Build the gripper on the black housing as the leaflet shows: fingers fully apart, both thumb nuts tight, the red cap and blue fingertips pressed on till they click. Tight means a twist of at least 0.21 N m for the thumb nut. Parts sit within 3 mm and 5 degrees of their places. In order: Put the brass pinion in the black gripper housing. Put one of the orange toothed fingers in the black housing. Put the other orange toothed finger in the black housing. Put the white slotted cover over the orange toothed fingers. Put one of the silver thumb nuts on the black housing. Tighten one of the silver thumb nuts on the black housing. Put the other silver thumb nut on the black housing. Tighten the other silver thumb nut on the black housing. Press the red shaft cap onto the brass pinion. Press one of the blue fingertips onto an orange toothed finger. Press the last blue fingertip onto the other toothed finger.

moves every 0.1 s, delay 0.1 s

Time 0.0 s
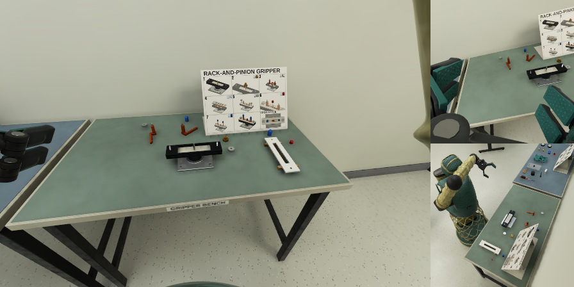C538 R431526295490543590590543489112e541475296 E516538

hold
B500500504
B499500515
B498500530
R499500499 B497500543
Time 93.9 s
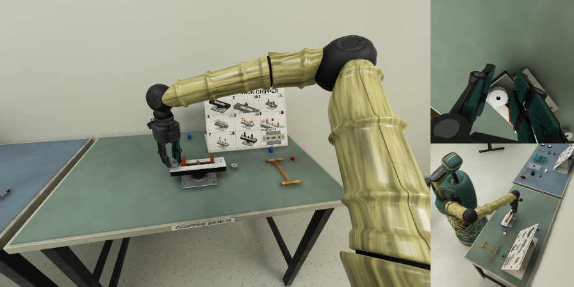C532 R457597380500600500563500577033e572514355 E486532

R496501492500447500500
R498500491500445500500
R499500491499444500500
R501500492499445500500
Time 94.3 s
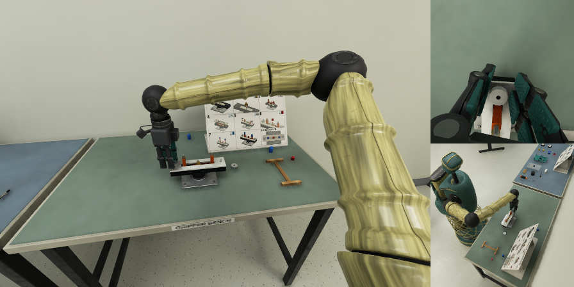C532 R456597377501600500485500599033e574522360 E486532

R503501492499447500500e508521509
R504500492499448500500
R505500494499449500500
R505500496500456500486
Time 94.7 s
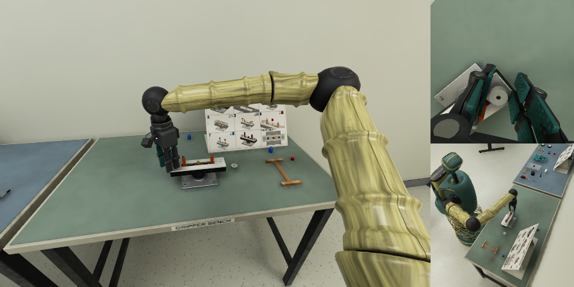C532 R458597373501600500418501558033e577531363 E486532

R504500497500474500500
R500500499500496500500
R496500502500522500500
R494500504500542500500
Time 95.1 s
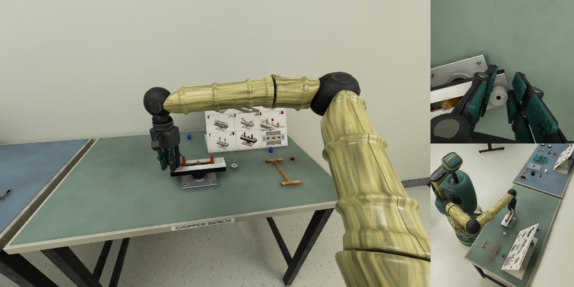C532 R458597373500600500414500551026e578531363 E486532

R494500506500551500500
R494500507500553500490e492486495
R496500508501553500500e493486495
R498500509501553499500
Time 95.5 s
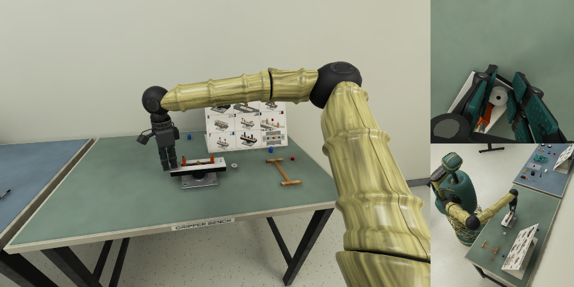C532 R456597376500600499476501597025e574525361 E486532

R500500509501553499500
R502500509501554499500
R503500508502553499500
R504500507502550499500
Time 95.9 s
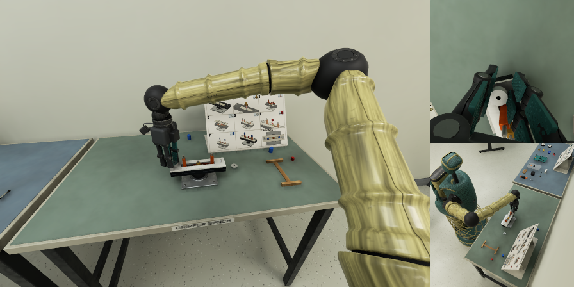C532 R457598380500600499555501584025e573517357 E486532

R503500505501534499500
R501500502501514499500
R500500501
hold
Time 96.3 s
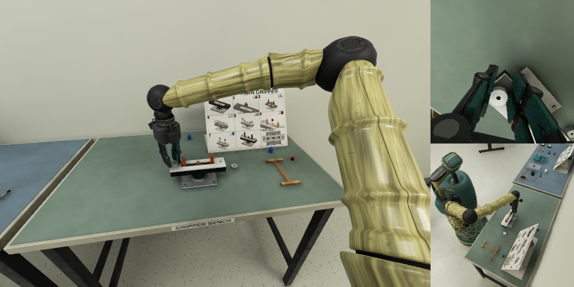C532 R458598381500600499578501562025e572513355 E486532

R500500500500500500500
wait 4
R500500500501501500510
R500500500501499499508
R498500498500481499500
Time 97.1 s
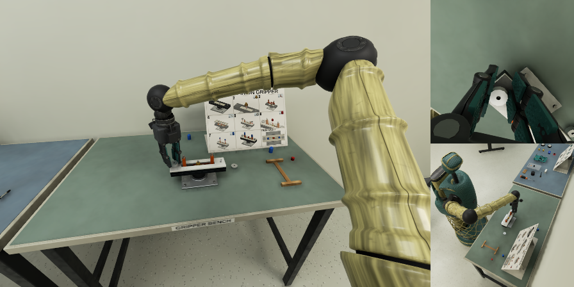C532 R458598381500600499579500562034e572513355 E486532

R495500495500461500500
R495500493500450501500
R497500491499446500500
R499500491500444500500
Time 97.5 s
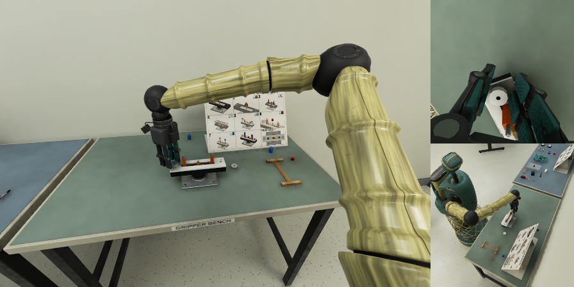C532 R456598378500600500530500596033e573520358 E486532

R499500491500445500500
R502500492499446500500
R504500493499446500500
R505500494499448500500
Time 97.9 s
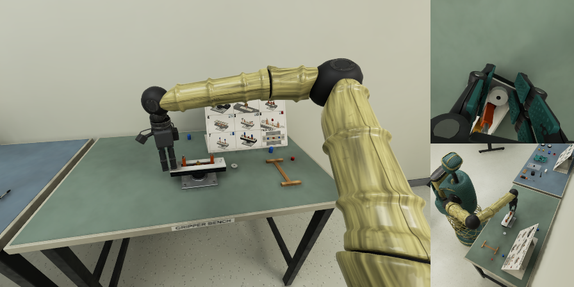C532 R457598375501600500449500586033e576527362 E486532

R505500494499450500486
R504500496500462500500
R503500498500481500500
R499500501500507500500e499502501
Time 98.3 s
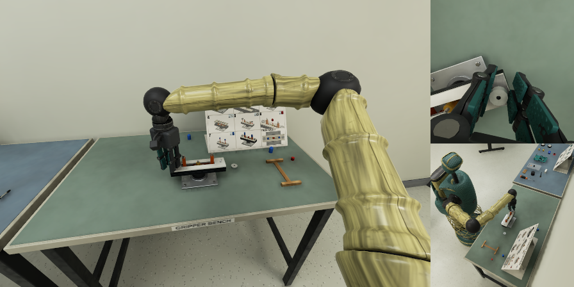C532 R459598373501600500408500538027e578532363 E486532

R495500503500532500500
R494500505500546500500
R494500506500552500490
R495500508501553499500
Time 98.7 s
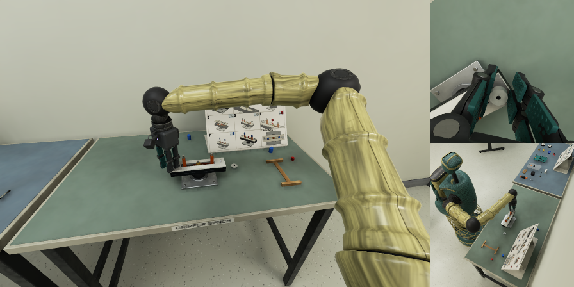C532 R457598374500600499437501578027e576527362 E486532

R497501508501553499500
R499500509501554500500
R501500509501554500500
R503501508501554499500e496484492
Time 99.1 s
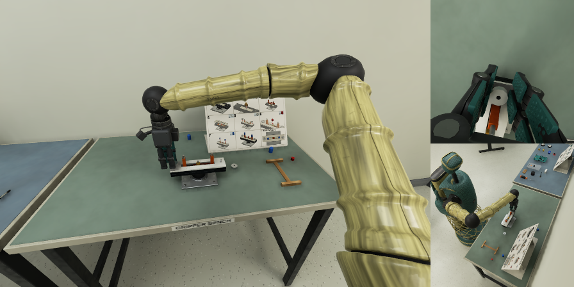C532 R456598378500600499515501599026e573519358 E486532

R504501507501552499500
R504501506501546499510
R503500503501528499506
R501500501501507499500
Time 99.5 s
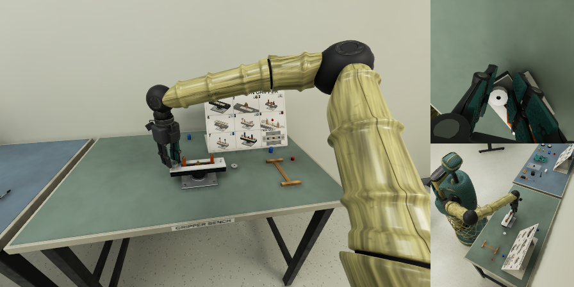C532 R458598381500600499576501565031e572513355 E486532

R498499498501480499500
R496499495500459500500
R495500493500449500500
R497501492500446500500
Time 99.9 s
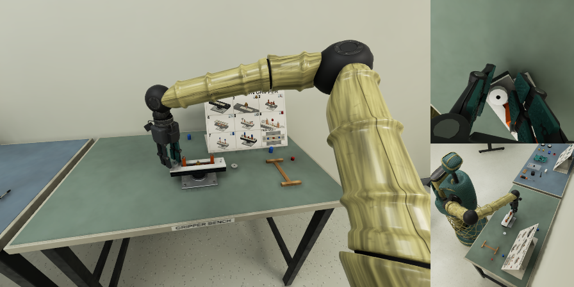C532 R457598379500600499547500588033e573518358 E486532

R498500491500446500500
R500500491499447500500
R502500492499447500500
R504500493499447500500
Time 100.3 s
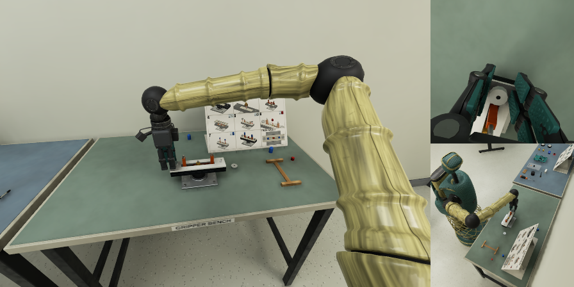C532 R457598376501600500467500594033e575526361 E486532

R505500493499449500500
R505500494499450500486
R504500496500462500500e507515505
R502500499500481500500
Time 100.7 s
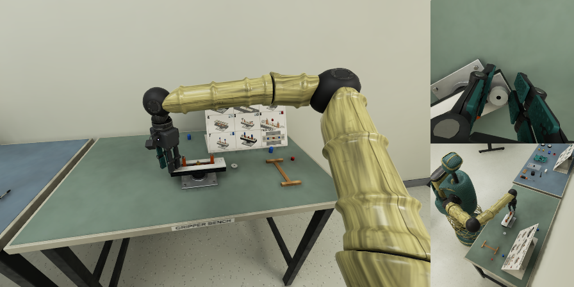C532 R459598373501600500411501545026e578532363 E486532

R499500501500507500500
R495500503500532500500
R494501505500547500500
R494501506500552500490
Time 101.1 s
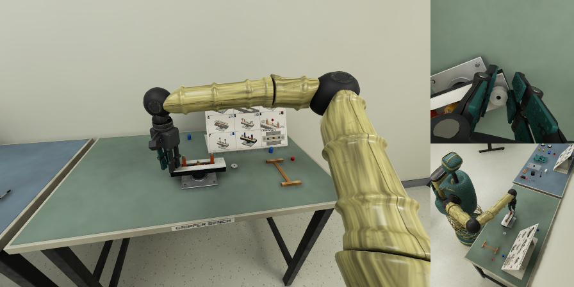C532 R458598374500600500423501564025e576529362 E486532

R496501508501554500500
R497501508501554499500
R499501509501553499500e494484493
R501501509501554499500e496485493
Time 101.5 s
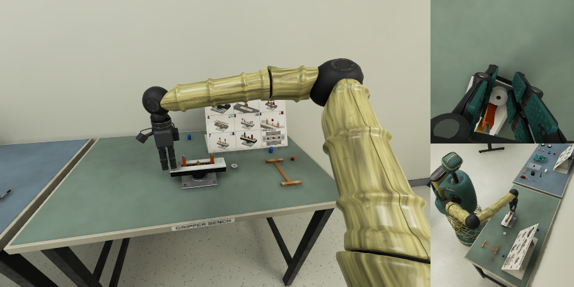C532 R456598377500600499494501600025e573522360 E486532

R503501508501555499500
R504501507501552499500
R505501506501545499510
R503501503501529499508
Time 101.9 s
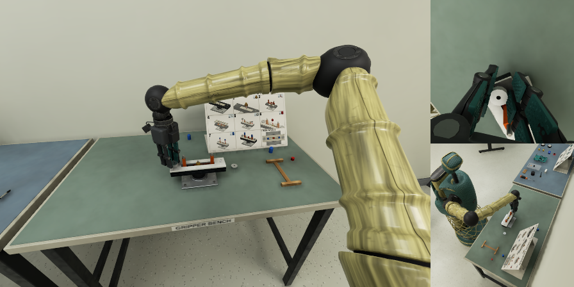C532 R457598380500600499567501574025e573515356 E486532

R501501501501507499500
R498499498501480499500
R496499495500459500500
R496500493500449500500
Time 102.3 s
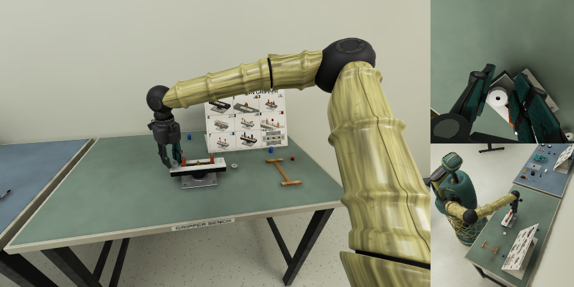C532 R457598380501600500563500577033e573516357 E486532

R496500492500446500500
R498500491499446500500
R500500491499446500500
R502500492499447501500
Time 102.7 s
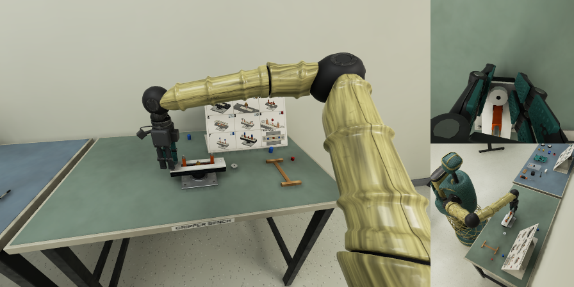C532 R456598377501600500486500599033e574524361 E486532

R504500492500448500500
R505500493500448500500
R505500494499449500500e508519506
R504500497499464500500e506515505
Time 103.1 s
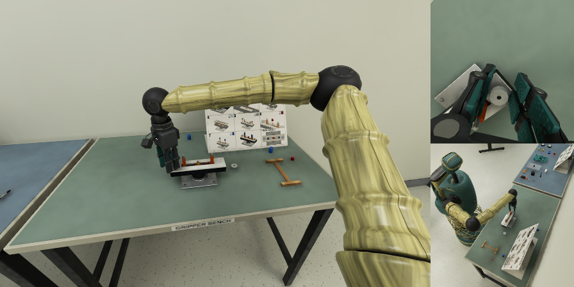C532 R458598373500600500419500559033e578532363 E486532

R502500499500485500500
R500499499500497500500
R499500499
hold
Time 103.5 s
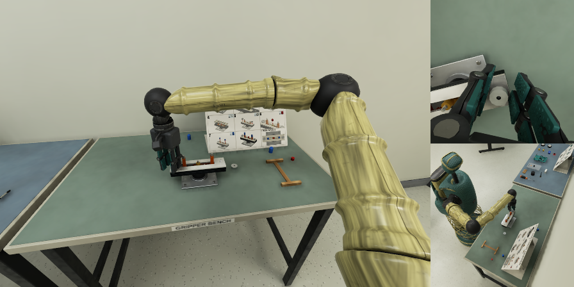C532 R459598373500600500408500539033e579533364 E486532

R500500500500500500500
R500499500500499500486
R500499500500498500500
R499500500500502500500
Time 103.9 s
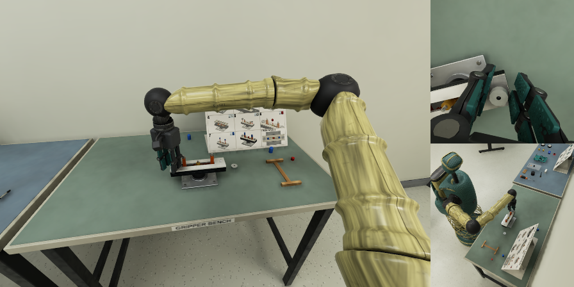C532 R459598373500600500408500538027e579533364 E486532

R497500502500521500500
R494500504500540500500
R494500506501549499500
R495500507501553499490
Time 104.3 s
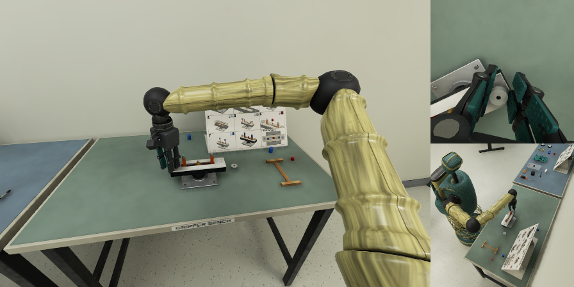C532 R458598374500600499430500571027e576528362 E486532

R497500508501553499500e493485494
R498500508501553500500
R500500509501554500500
R502500509501555499500
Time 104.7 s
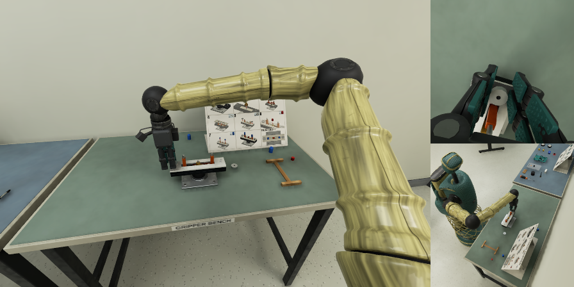C532 R456598377500600499503501600026e573521359 E486532

R503500508501554499500
R505500507501550499510
R504500505501537499507
R502499502501519499500
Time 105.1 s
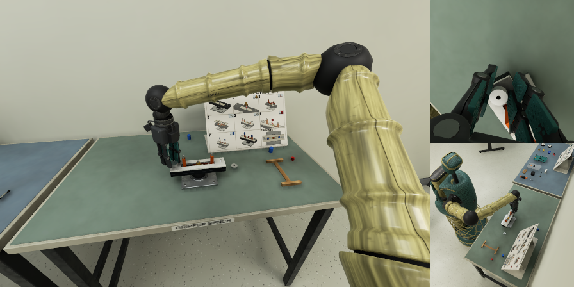C532 R458598381500600499573501568037e572514355 E486532

R499500498501493499500
R496500496500468500500
R496500494500453500500
R496500492500447501500
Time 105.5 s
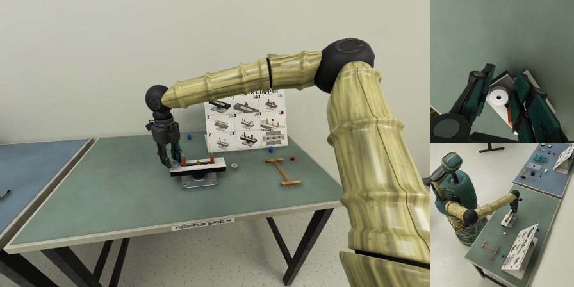C532 R457598380501600500555500583034e572517357 E486532

R498500491499446501500
R499500491499446500500
R501500492500447500500
R503500492500447500500e507520508
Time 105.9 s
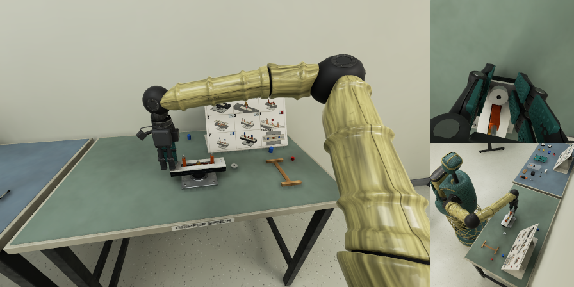C532 R456598376500600500476500597034e575525360 E486532

R504500493500448500500
R505500494499449500500
R505500495499455500485
R504500497499472500500
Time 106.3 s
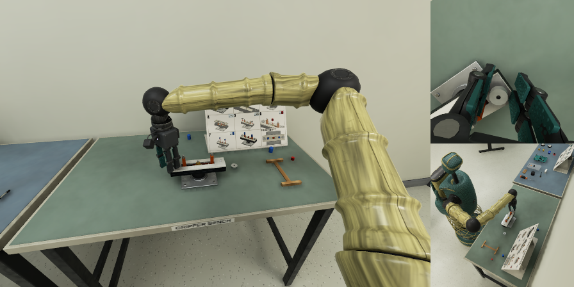C532 R459598373500600500415500552034e578532363 E486532

R501500500500493500500
R497500502500520499500
R494500504500541499500
R494500505501550499500e492486496
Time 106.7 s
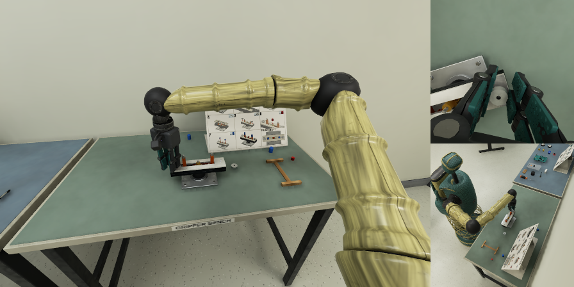C532 R458598373500600499417501556025e577530363 E486532

R495500507501553499490
R497500508501553500500
R498500508501554500500
R500500508501554499500
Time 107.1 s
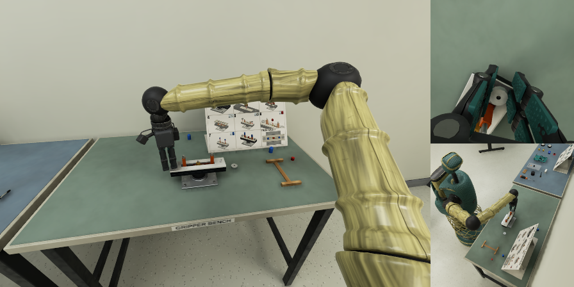C532 R456598376500600499483501599025e574523360 E486532

R502500508501554499500
R504500508501554499500
R505500507501551499510
R504500505501538499508
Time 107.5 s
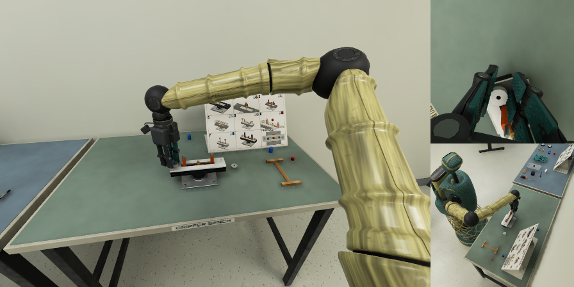C532 R457598380500600499561501579025e573515356 E486532

R502500502501519499500
R499500499501493499500
R496499496500468500500
R496500494500453500500
